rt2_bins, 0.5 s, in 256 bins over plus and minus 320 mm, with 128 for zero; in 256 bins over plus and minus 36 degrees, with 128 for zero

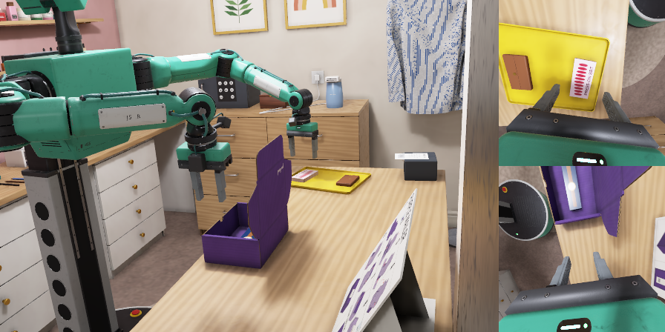R 638 -222 223, -2 12 -99, 99 12 -1, 45. L 546 561 98, 1 0 -100, -99 16 -1, 85. Base. Camera 1219 -1079 586, -47 84 -28, 88 46 -8

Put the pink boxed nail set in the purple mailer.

0 128 128 128 128 128 128 151 129 128 101 128 128 128 75 128 128 128
